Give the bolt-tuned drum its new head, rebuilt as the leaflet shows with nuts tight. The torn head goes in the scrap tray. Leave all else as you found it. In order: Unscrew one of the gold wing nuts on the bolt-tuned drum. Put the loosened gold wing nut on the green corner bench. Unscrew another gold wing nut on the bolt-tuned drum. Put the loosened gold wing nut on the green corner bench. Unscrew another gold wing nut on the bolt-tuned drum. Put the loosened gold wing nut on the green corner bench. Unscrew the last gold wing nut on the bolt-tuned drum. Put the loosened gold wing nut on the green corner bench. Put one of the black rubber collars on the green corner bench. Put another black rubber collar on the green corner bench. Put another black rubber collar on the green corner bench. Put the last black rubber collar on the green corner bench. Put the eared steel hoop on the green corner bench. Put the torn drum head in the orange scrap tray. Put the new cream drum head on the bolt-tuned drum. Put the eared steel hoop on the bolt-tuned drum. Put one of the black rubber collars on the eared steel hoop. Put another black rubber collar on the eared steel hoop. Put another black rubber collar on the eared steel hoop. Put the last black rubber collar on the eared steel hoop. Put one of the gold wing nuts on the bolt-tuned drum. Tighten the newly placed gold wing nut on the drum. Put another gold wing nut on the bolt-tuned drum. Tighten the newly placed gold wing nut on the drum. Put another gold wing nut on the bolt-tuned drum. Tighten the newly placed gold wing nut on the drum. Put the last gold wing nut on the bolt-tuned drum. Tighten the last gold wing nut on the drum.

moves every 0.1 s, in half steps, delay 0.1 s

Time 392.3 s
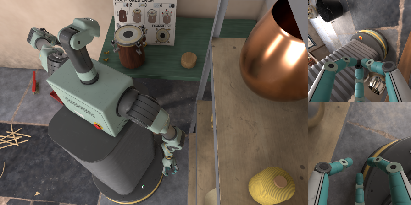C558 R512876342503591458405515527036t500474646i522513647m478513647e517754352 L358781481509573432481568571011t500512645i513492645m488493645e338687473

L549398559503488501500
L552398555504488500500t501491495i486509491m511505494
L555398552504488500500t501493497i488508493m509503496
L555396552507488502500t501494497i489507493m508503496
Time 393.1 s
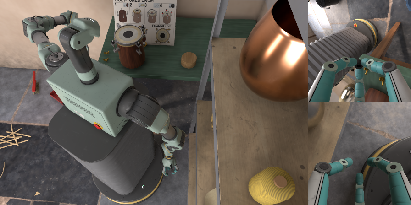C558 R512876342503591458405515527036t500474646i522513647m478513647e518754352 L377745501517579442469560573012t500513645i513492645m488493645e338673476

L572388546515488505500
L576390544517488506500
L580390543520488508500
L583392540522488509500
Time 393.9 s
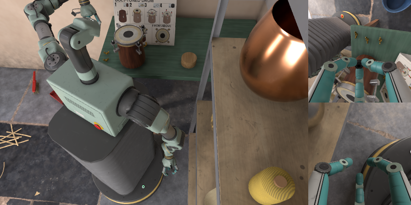C558 R512876342503591458405515527036t500474646i522513647m478513647e517754352 L405710516515593466453537580012t500513645i513492645m488493645e351658483

L597426522531486514500
L601436520532486516500
L599448515532488516500
L593462510530488517500
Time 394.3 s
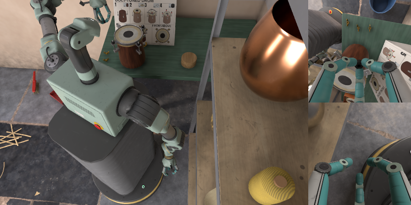C558 R512876342503591458405515527036t500474646i522513647m478513647e517754352 L422699521508599485443517581012t500513645i513492645m488493645e363650487

L579472505526490514500
R499498498 L561482503521492511500
L539490501514494508500
hold
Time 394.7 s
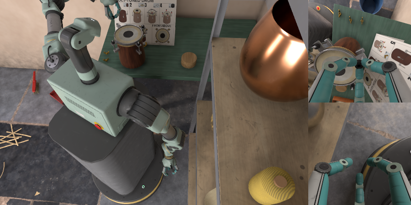C558 R512876342503591458405515527036t500474646i522513647m478513647e517754352 L434695523500600499438501579012t500513645i513492645m488493645e373646489

hold
hold
hold
hold
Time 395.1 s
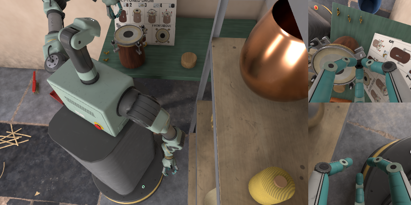C558 R512876342503591458405515527036t500474646i522513647m478513647e517754352 L434695523500600499438500578012t500513645i513492645m488493645e374646489

L500496496
L500496494
hold
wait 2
L507514506500502500500
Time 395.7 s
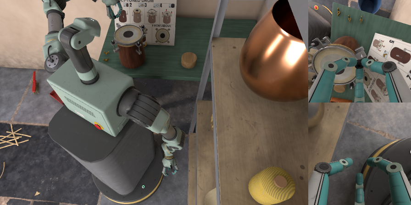C558 R512876342503591458405515527036t500474646i522513647m478513647e517754352 L434695523500600499438500578012t500513645i513492645m488493645e374646489

L513530512500504500500
L514542516
L510540511
L506524504502502499500
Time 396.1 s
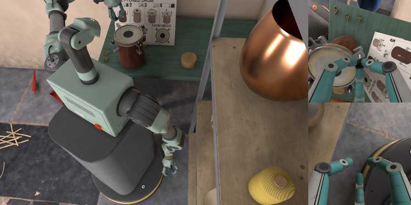C558 R512876342503591458405515527036t500474646i522513647m478513647e517754352 L436701525500600499439501579012t500513645i513492645m488493645e376649490

L502510499
hold
hold
L503506497
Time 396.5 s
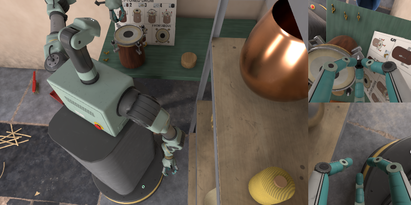C558 R512876342503591458405515527036t500474646i522513647m478513647e517754352 L437703526500600500440500580012t500513645i513492645m488493645e376650490

L505514496
L505520496
L503518497
L500514496
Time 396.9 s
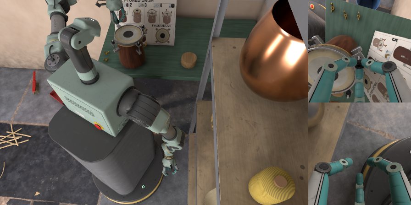C558 R512876342503591458405515527036t500474646i522513647m478513647e517754352 L437706525500600500440500580012t500513645i513492645m488493645e376652491

L499512496
hold
hold
hold
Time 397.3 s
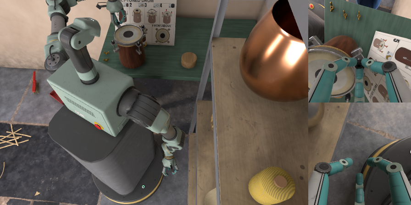C558 R512876342503591458405515527036t500474646i522513647m478513647e517754352 L437708525500600500440500580012t500513645i513492645m488493645e376653491

L501508497
L501518497
L499522498
L499516498
L499508498
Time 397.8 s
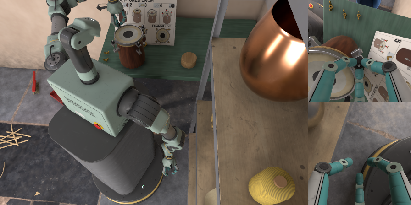C558 R512876342503591458405515527036t500474646i522513647m478513647e517754352 L437711525500600500440500580012t500513645i513492645m488493645e376655491

hold
Lt501492496i488507494m509503496
Lt501492496i489507494m508503496
Lt501492496i488507494m509503496
Lt501493496i490506495m508503496
Lt500498499i497502499m503501499
Lt500501500i501500500m499500500
Lt500502500i502499500m498499500
Lt500503500i503498500m497498500
L499498496t500504500i504498500m496497500
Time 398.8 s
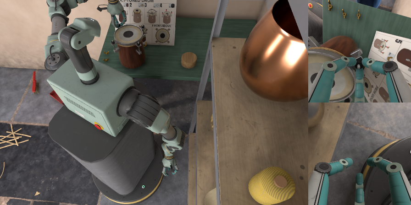C558 R512876342503591458405515527036t500474646i522513647m478513647e517754352 L437712526500600500440500580016t500515645i514491645m486492645e376655491

Lt500513501i512493501m488493501
Lt500513501i515492501m485491501
Li512493502m489494502
Li503498501m496498501
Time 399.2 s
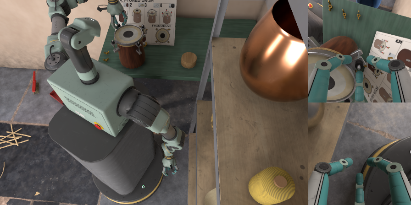C558 R512876342503591458405515527036t500474646i522513647m478513647e517754352 L437712525500600500440500580044t500528646i527484646m473485646e376656491

L501492497i499501501
L501474497m502501500
L501452497
L501434497
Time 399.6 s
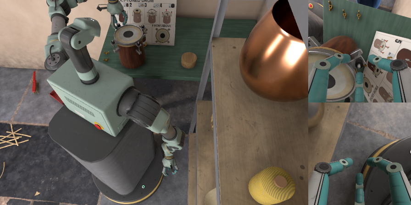C558 R512876342503591458405515527036t500474646i522513647m478513647e517754352 L437709525500600500440500580044t500529646i526485647m474485647e376654491

L499432496
L499450498
L499474498
hold
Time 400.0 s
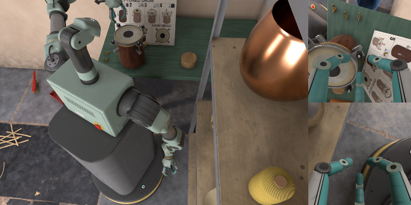C558 R512876342503591458405515527036t500474646i522513647m478513647e517754352 L437700525500600500440500580043t500529646i526485647m474485646e377649490

hold
Lt500501501m499500500
Lt500508503i506496502m493496502
Lt500521504i521488504m479488504
Lt500542502i535480502m465479502
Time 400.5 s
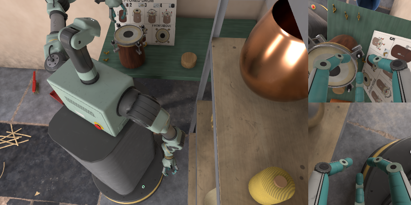C558 R512876342503591458405515527036t500474646i522513647m478513647e517754352 L437700525500600500440500580051t500534648i529483648m471483648e377649490

Lt500541498i537479498m463478498
Li527485496m473485496
Lt500516496i514492496
Lm495497498
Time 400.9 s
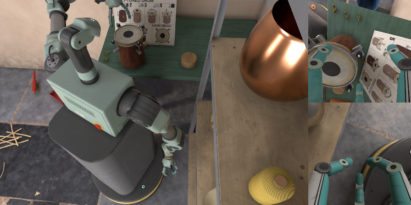C558 R512876342503591458405515527036t500474646i522513647m478513647e517754352 L437700525500600500440500580140t500577648i568461648m432461648e377649490

hold
Lt500501500
L499496496500502500500t500493500i497502500m503502500
L490498495500510500500t500486500i490506500m510506500
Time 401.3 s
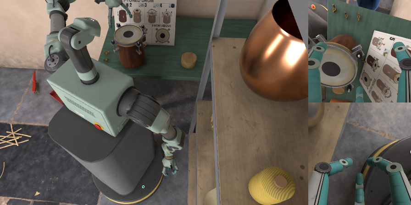C558 R512876342503591458405515527036t500474646i522513647m478513647e517754352 L437700525500600500440500580142t500584646i571459647m429459647e377649490

L481500494500522500500i490506500m510506500
L472508493500534500500t500490500i491505500m509506500
L465516492500544500500t500493500i491505500m509506500
L458524490500552500500t500494500i491505500m510506500
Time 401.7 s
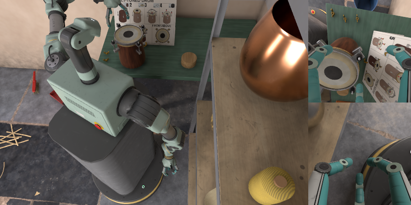C558 R512876342503591458405515527036t500474646i522513647m478513647e517754352 L434701525500600500452500587120t500568647i559466647m441466647e373649489

L453530489500558500500t500495500i491505500m510505500
L449534489500562500500t500494500i491505500m510505500
L449536489500564500500t500493500i491505500m510505500
L450536491500566500500t500492500i490505500m510506500
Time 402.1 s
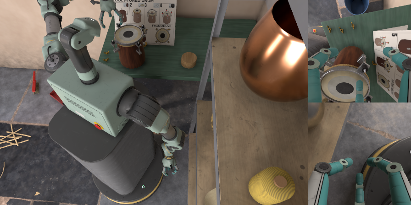C558 R512876342503591458405515527036t500474646i522513647m478513647e517754352 L426707524500600500485500599098t500561647i548472647m453473647e364652487

L452538490500566500500t500492500i490505498m510506496
L456542491501566502500t500492500i490506494m510506492
L460546491501566502500t500492500i490506490m511506488
L465550492501566502500t500491499i489507488m510506490
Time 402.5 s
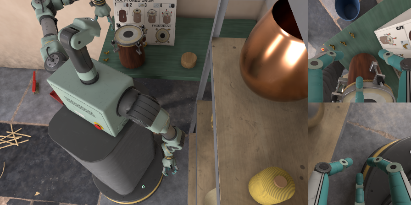C558 R512876342503591458405515527036t500474646i522513647m478513647e517754352 L418714522499600500525500597071t500551647i536479643m466480641e357655485

L468550493500566500500t500488492i495503493m504502494
L471554491500566500500t500488490i497502495m503502497
L476556494500566500500t500488488i498501498
L481558494500566500500t500492496m502501498
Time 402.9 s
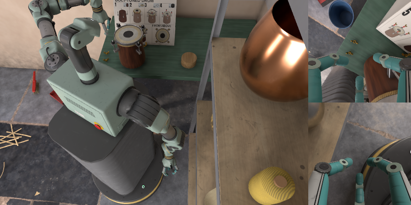C558 R512876342503591458405515527036t500474646i522513647m478513647e517754352 L412724521499600500561500579050t500536639i528484634m473484633e353659484

L482558496500566500500t500497502i493504497m507504497e496516500
L485558495500566500500t500503503i499500500m500501500
L487558494500566500500t500499496m499499501
L489560493500566500500t500499496i500500501m499500500
